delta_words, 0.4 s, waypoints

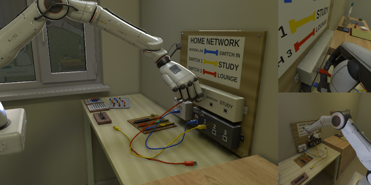R 228 289 940, 39 90 18, 41 0 -91, 1, tips 26 51 154, 26 83 156, 9 64 89, -14 61 79, -31 59 72. Base. Camera 462, 0 26 97, 100 0 0

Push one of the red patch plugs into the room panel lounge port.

R right 7 up 1 away 3 cw 3 close 1t501510495i502489494m500501499r500500500l500500500 B500500500
